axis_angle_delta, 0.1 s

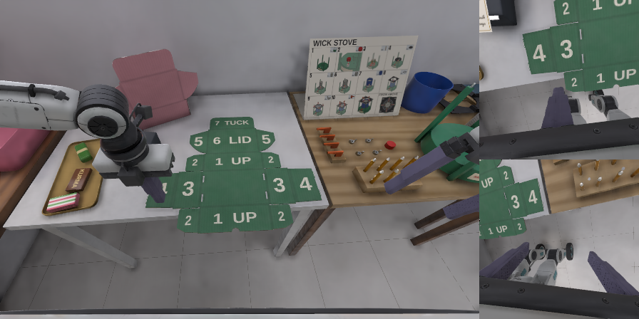R 332 -369 204, 0 28 -96, -27 -92 -27, 128. L 381 197 125, 0 0 -100, 4 -100 0, 0. Base. Head 0 52. Camera 145 0 569, 62 0 -78, 0 -100 0

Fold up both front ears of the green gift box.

right position: 1.5 4.2 -3.0; rotation: 0.70 0.62 0.36 2.9
left position: 0.0 0.0 0.0
